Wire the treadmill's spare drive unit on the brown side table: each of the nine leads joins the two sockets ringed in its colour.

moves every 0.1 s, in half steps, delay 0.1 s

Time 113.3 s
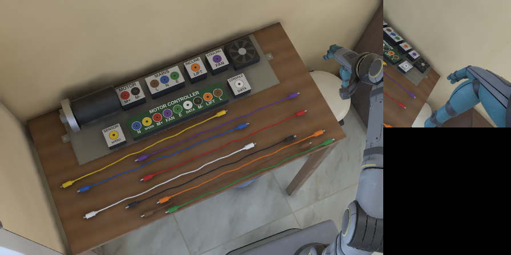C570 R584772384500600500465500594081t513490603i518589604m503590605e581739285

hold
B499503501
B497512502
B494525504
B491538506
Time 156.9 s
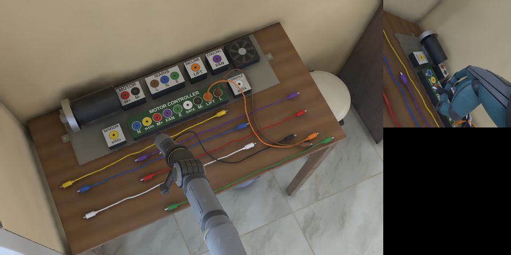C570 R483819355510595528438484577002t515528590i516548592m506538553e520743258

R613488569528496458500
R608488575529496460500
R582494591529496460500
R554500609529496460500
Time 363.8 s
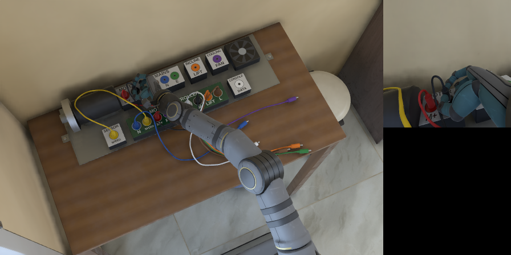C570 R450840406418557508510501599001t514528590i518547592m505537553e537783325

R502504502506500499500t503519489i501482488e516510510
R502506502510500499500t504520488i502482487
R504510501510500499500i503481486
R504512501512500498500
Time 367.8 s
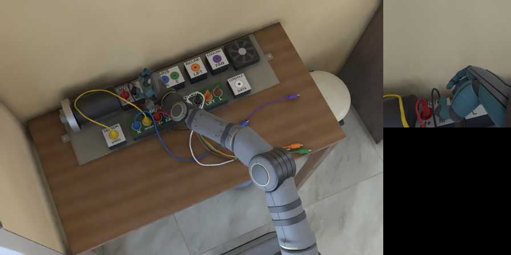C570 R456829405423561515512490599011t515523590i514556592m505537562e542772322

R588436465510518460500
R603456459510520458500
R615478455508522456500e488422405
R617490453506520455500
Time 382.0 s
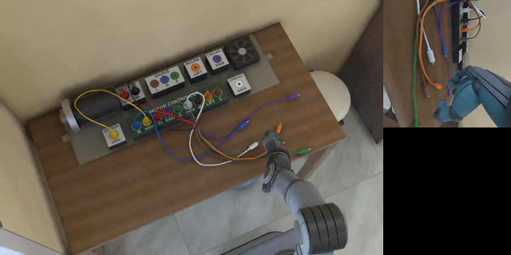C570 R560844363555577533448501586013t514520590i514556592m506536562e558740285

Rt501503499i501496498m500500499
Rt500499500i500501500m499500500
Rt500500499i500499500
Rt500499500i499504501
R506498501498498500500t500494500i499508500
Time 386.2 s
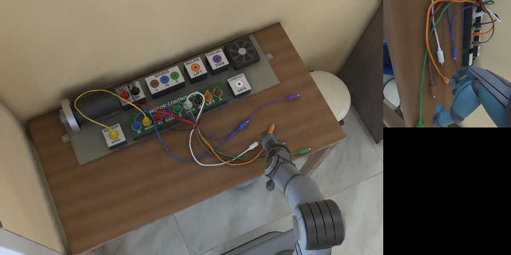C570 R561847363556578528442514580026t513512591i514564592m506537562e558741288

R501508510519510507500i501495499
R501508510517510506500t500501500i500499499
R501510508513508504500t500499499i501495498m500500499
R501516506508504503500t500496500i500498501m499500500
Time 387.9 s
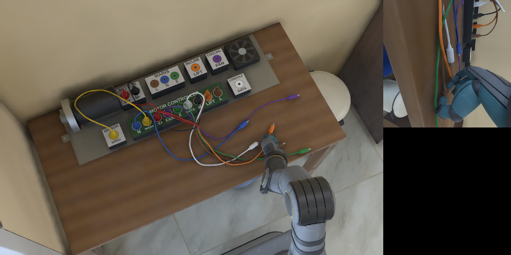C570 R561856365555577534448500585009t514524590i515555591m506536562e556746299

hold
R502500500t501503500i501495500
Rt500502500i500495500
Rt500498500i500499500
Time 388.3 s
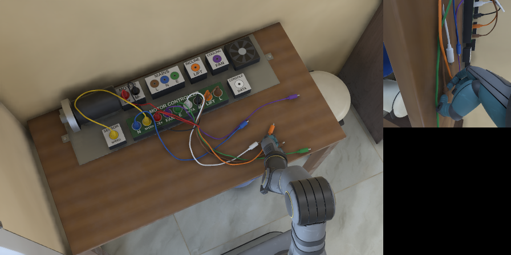C570 R561856365555577534448500585003t515527591i515550592m506536562e556746299

Rt500503498i501495497m500500499
Rt501508496i502491495m500500497
Rt501512494i502489493
Rt501508497i501492496m500500497
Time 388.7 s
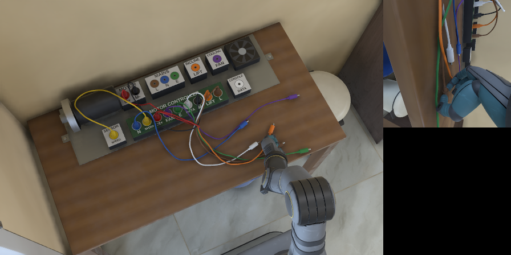C570 R561856365555577534448500585003t515527590i516549591m506536561e556746299

R498490502t501505498i501495498m500500497
R495476507
R487454510499500506500m500500497
R473436508496498515500
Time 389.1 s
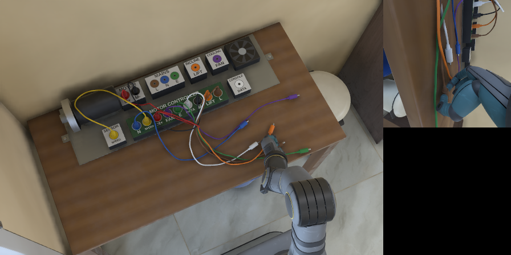C570 R561854366555577534448500585003t515527590i516549591m506536557e556744296

R458422500494496527500
R441412484491494536500m500500498
R425410472490496542500
R413412468488496544500i501494497m500501498
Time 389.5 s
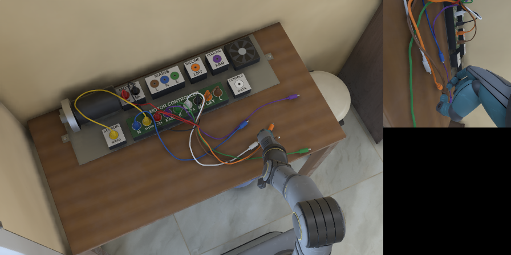C570 R551840364539587531446494584003t515527590i516549592m506536555e559739280

R401420470486496544500t500507497i501493496
R393430475484498545500t500508497i501492496m500501499
R386438482484500545500t501509496i502491495
R381446489484502543500t501510495i502490494
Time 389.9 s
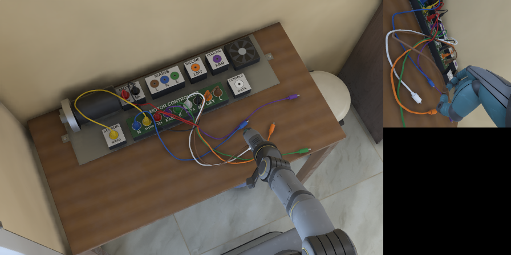C570 R536829359518595525447488584003t514527590i515548592m506538553e561737268

R378448493482504543500t502512494i502488493
R376450496482506543500
R377452500482508543500
R378456507482512541500
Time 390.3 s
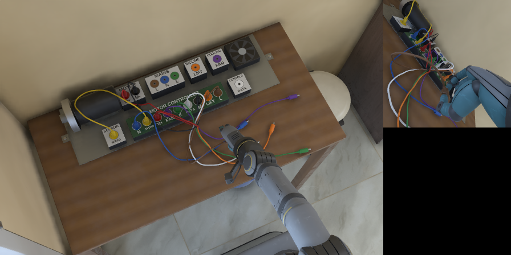C570 R515821358495599516453484587003t515527590i516548592m506538553e559737268

R382460525482514541500
R390466548484516541500
R401476573484518541500e501518603
R414490593484520541500e494528616
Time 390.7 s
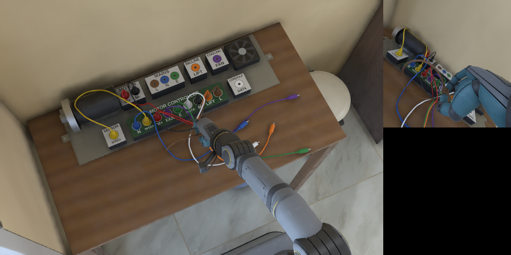C570 R494814363471596506465484592003t515527590i516548592m506538553e557738279

R429500609486522540500
R438506618486524540500
R445508621487526538500
R447508623487526538500
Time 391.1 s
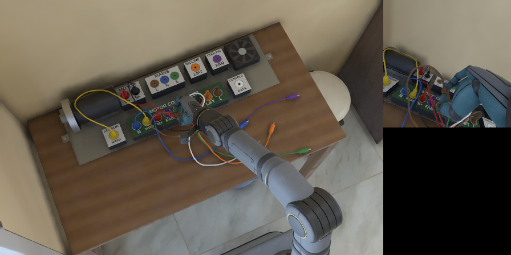C570 R481814381451587503481486597003t515527590i516548592m506538553e555745298

R447512623489526536500
R447516621491528536500
R450530614491528536500
R454552602493530537500
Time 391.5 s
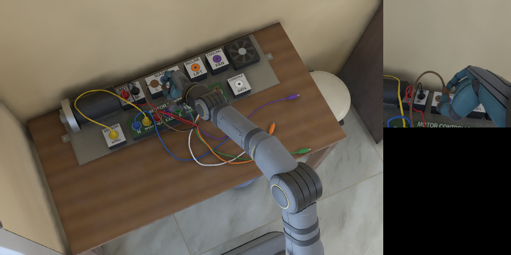C570 R473815399437577505496491599003t515527590i516548592m506538553e547757312

R465574580493528535500
R477588554496526531500
R488586530497520523500
R496578515
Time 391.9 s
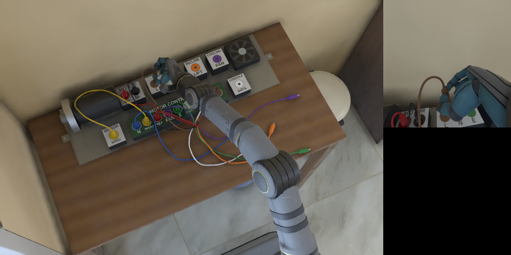C570 R466826412425565512512496599003t515527590i516548592m506538553e542771321

R499558506t501508496i502492495m500500499
R500534502500502502500t501505498i501495497
hold
hold
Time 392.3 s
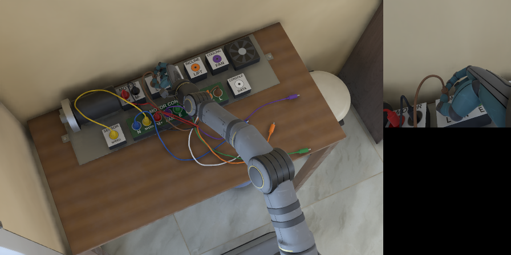C570 R466836413423562515516496599003t515527590i516548592m506538552e542775323

hold
R502498500
R500500500
R498508500498500500500
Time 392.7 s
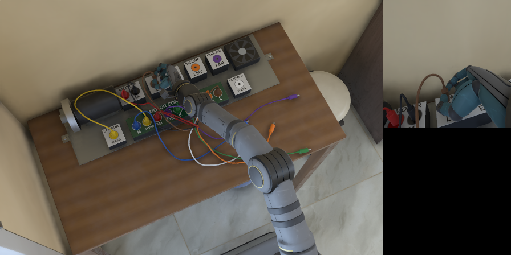C570 R466836413423562515516496599003t515527590i516548592m506538552e542775323

R492518501494500501500
R494522501
R496520501
R500518502
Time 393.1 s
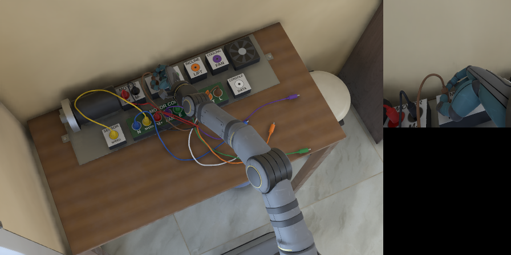C570 R465839413422562513516499599003t515527590i516548592m506538552e541778324

R502518500
hold
R502508500i501494497
Rt500507497i501493496
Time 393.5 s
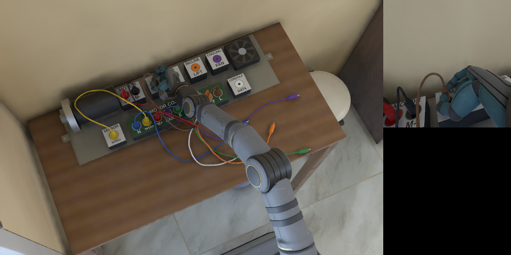C570 R465840413422562513516499599003t516527590i516548591m506538552e541779325

Rt500508497i501492496
Rt500509496i501491495
Rt500510495i502490494
Rt500512494i502489493
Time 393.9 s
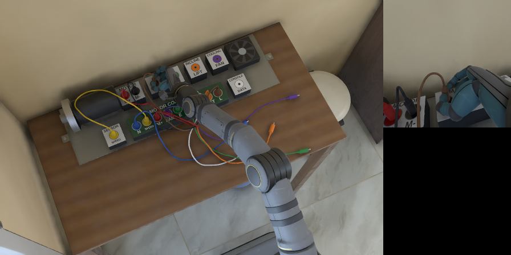C570 R465841413422562513516499599003t516527590i519547591m506538552e541779325

hold
Ri498490494
R502502500502500500500t501517491i501485490m500500501
R504502497504500499500t502518490i503484489
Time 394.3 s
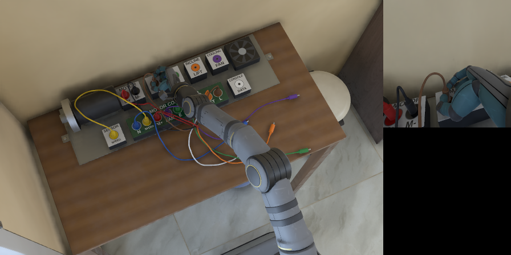C570 R465841413422562514516499599003t515528590i515548591m506538552e541779325

R504504497508500499500t502519489i504482488
R504508497510500499500
R502510498512500498500
R502514498512500496500i504482487
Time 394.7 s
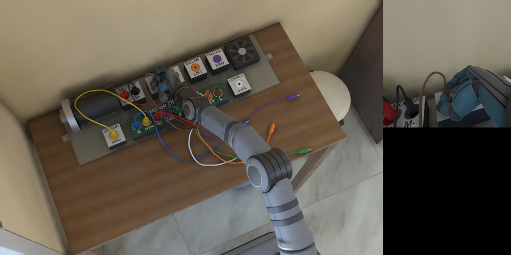C570 R465841413423561517516493598002t516528590i516548592m506538553e541779325

R502516498512500496500
R502518498510500497500
R502518498510500499500
R500520498510498497500
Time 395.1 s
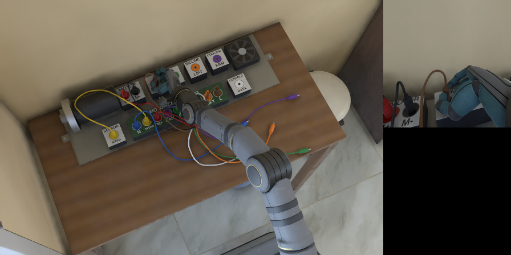C570 R465842413423561522516486598002t518529590i516548592m506538553e541780325

R500520498510498497500
R502516500
R502514502502500500500
hold
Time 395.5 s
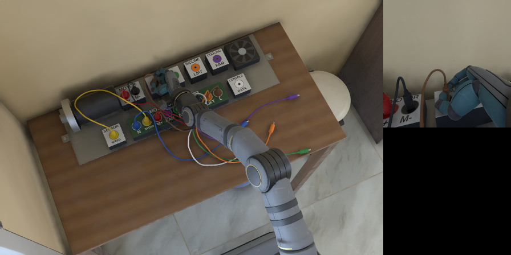C570 R465843413424561523515482597002t518529590i515548591m506538553e541780325

hold
hold
hold
R502506500494500501500t498509495i502490494
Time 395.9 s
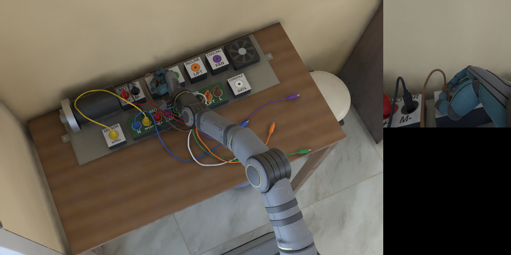C570 R465843413424561523515482597001t519529590i516548591m506538553e541781325

R502498498490500501500t499500500i500499500
R502496498486500504500t500499500i500501500
R502492498486500504500t500498500i500502500
R508476499t500498500i500502500
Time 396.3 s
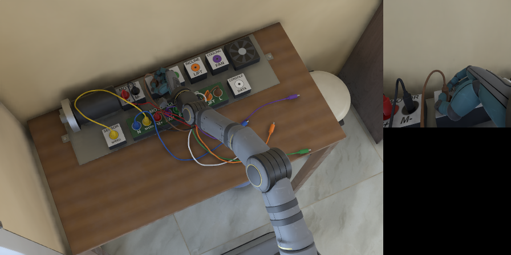C570 R465842413423561519516489598004t519527590i515550592m506538553e541780325

R518456495496500501500t500497500i500502500
R531434493501498496500t498495500i499506499m500499503
R539422490506496489500t497497500m500499506
R541420488515492478500t497499500i499503500m500499506
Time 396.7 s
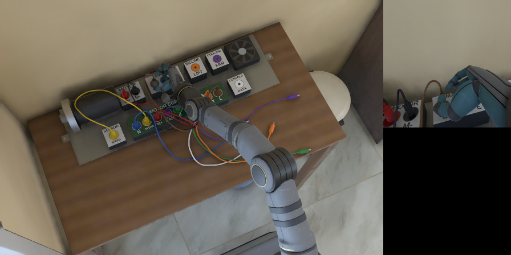C570 R470832412425563519514488598011t516523590i515556591m506537557e544772323

R540426486520488469500m500500505
R548442479523486462500m500500504
R555456474525486460500t499500500
R564472467525486460500
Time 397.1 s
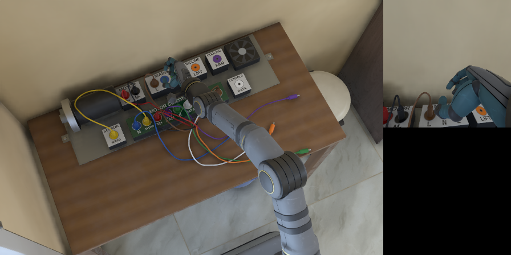C570 R477823409436574522504475597010t515523590i514556592m506536562e547761316

R568484464523488460500
R570492464522488458500
R570496464520490457500
R570496464518490455500
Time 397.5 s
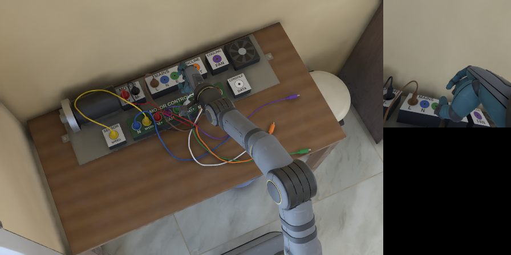C570 R489822403453583529490462592010t515523590i514556592m506536562e549753308

R567498462516492455500
R570498464516492455500
R570498464514492454500
R570498464511492452500
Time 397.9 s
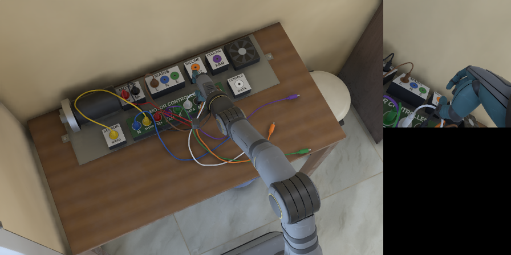C570 R501822397474590536475458587010t515523590i514556592m506536562e548747299

R568498464509492452500
R568500464507492452500
R568504464505492453500
R568512464503492451500
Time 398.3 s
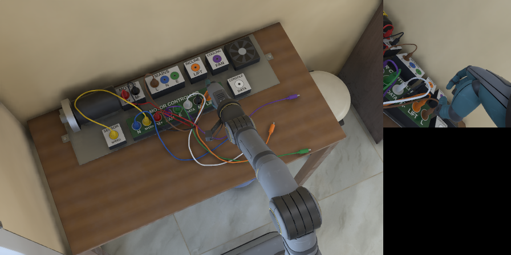C570 R514822390500592540458464583010t515523590i514556592m506536562e547743291

R566522466501490451500
R560534469501490451500
R555544472499490452500
R545552475499490452500
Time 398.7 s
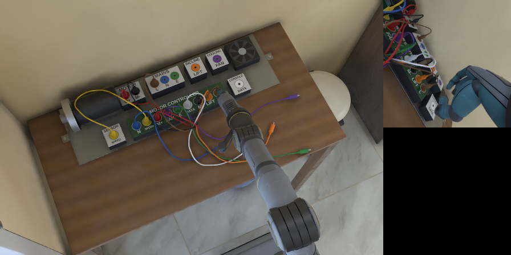C570 R524826386520589541447475581010t515523590i514556592m506536562e544742286

R540556480497488452500
R530558486497488452500
R527560488495488454500
R521562489497490464500
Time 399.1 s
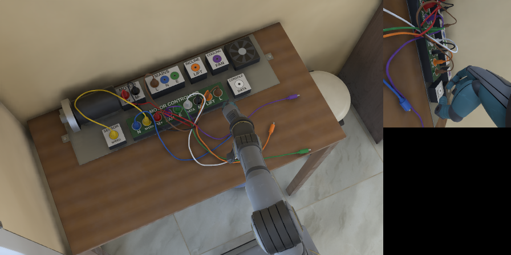C570 R530836383541581542436492577010t515523590i514556592m506536562e535746286

R521560491498492474500
R515544492
R510524497
hold
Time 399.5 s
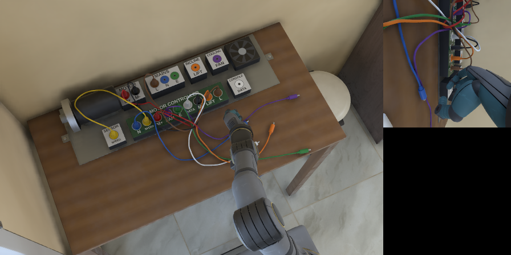C570 R533844381548576543433500574010t515523590i514556592m506536562e530750288

hold
hold
R501480496t500497500i500503500
R502458488498500500500t499491501i499509500
R498436474493494505500t497487501i499514500
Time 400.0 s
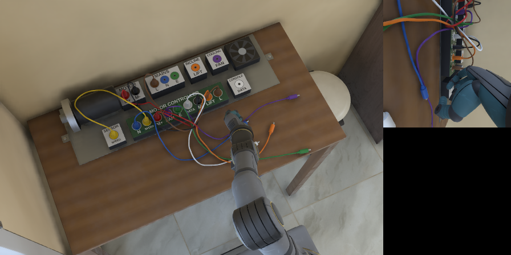C570 R533842381548576543433500574013t515522590i514557592m506536562e531748287

R486424460483488508500t498484506i498516506
R465428442474486514500t499485511i499517513
R443438427466488515500t501486512i500510512
R424454418462502518500t503491508i501505506
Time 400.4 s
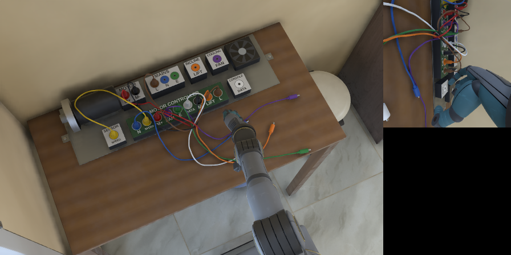C570 R530831374542582539429503570042t513503599i512579602m506536562e543741277

R411466418464516515500t500496503i500501502e485500439
R400478425467528513500e448516445
R392490435473536510500i500501500
R387504445477540509500
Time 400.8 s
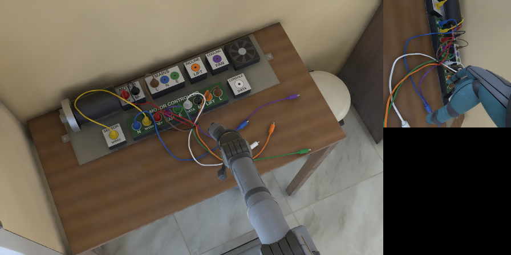C570 R515826359536591518434512574049t513497604i512581606m506536562e537742267

R388518453479542511500
R402532462481540511500
R421542471483536510500
R451548483489526508500
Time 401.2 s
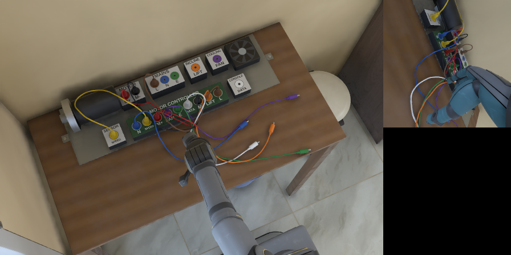C570 R495830350532595497455519587049t513497604i513582605m506536562e523750263

R475548492493516505500
R492534497
R498518500
hold
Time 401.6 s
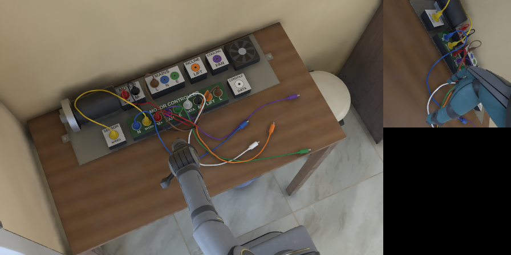C570 R492836349530595491461521590049t513497604i513582605m506536562e518754264

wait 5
R502498502
hold
hold
R502518502
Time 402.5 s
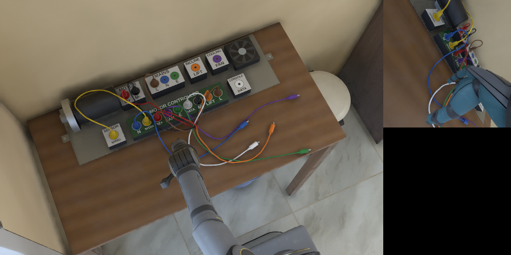C570 R492836349530595491460521589049t513497604i513582605m506536562e519754265

R500538502
R501558504
R498566502
R495564497
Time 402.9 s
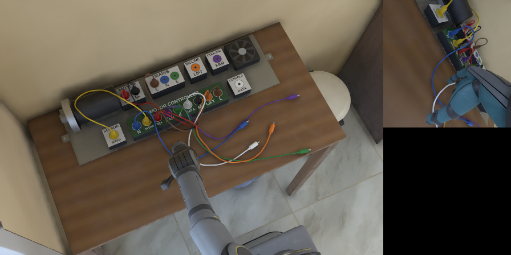C570 R492845349530595491460521589049t513497604i513582605m506536562e516756267

R488556488
R476538473
R466520458
R458506449e487516453
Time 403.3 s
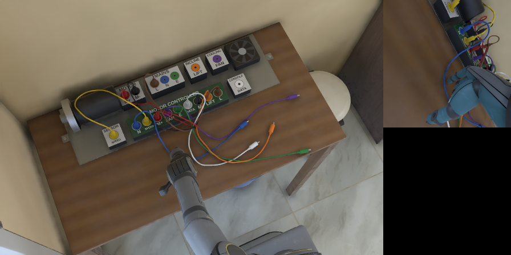C570 R488851345530595491460521590049t513497604i513582605m506536562e513759266

R456500446
R452498448
R449500453
R445500457
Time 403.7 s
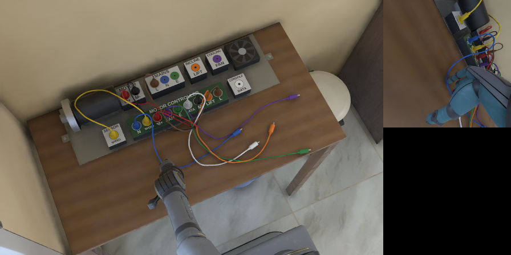C570 R480851337530595492460520590049t513497604i513582605m506536562e511762258

R442500460
R440500462
R440500464
R440500464
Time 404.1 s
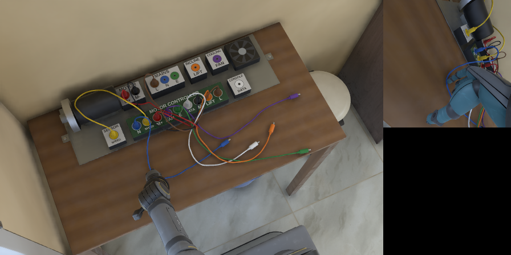C570 R471851330530595492461521590049t513497604i513582605m506536562e509766254

R440498464
R440500464i500499500
R440500464
R440500464
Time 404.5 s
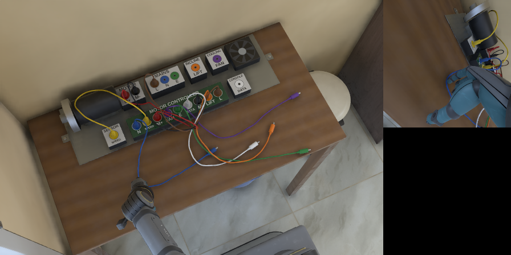C570 R459851323530595492461521590049t513497604i512581605m506536562e507770251

R440500464
R445498468e487532492
R454498474
R474496488i501500501
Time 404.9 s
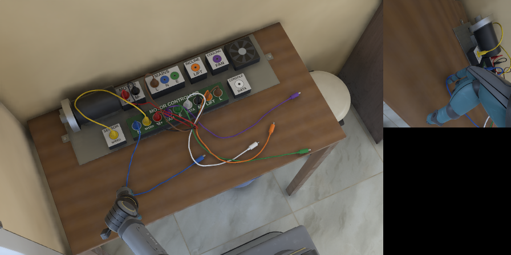C570 R451851318530595492461521590049t513497604i512581605m506536562e505775250

R494490499
R510472511
R519452518
R527432522
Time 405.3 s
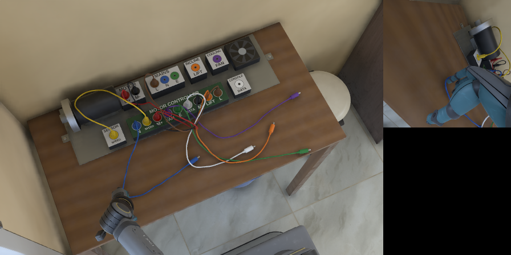C570 R451848318530595491460521590049t513497604i513581606m506536562e506774250

R534426525i500500499
R527442520
hold
hold
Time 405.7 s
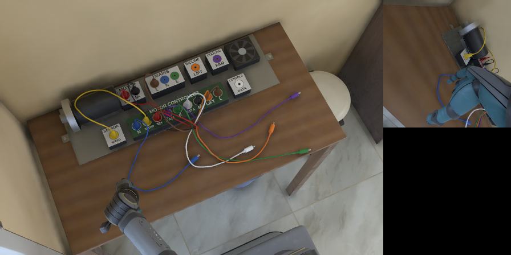C570 R455838322530595491460521589049t513497604i513581605m506536562e509768251

hold
hold
R516502512497502507500
R532504524494504515500
R548506536488506526500
